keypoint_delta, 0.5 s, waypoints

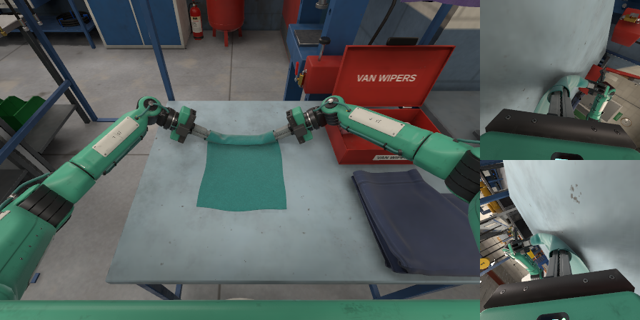R 115 542 555, -85 52 -1, 51 82 -25, 2. L -106 542 560, 86 52 1, 50 -83 26, 2. Base. Head 0 50. Camera 575, 0 77 64, 100 0 0

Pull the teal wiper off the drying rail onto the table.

R500499499493488504508513497 L500499499507488505492513497 B500500500 E500500
